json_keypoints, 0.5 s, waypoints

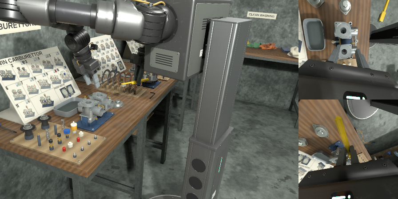R 294 -3 1033, 3 31 -95, -99 11 0, 13. L 381 203 1049, 0 -34 -94, -100 0 0, 46. Base. Camera -387 908 1428, 51 -77 -40, -82 -57 6
{"right": {"points": [290.8, -40.0, 1147.3, 310.7, -4.7, 1033.1, 278.1, -1.1, 1033.3]}, "left": {"points": [380.8, 243.8, 1161.4, 347.7, 203.2, 1048.5, 413.5, 203.0, 1048.5]}, "base": [0.0, 0.0, 0.000]}

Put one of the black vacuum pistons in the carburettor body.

{"right": {"points": [290.2, -40.1, 1147.6, 303.8, -4.3, 1033.4, 283.9, -2.1, 1033.5]}, "left": {"points": [379.5, 245.1, 1161.6, 346.8, 204.5, 1048.6, 412.6, 204.1, 1048.9]}, "base": [0.0, 0.0, 0.267]}
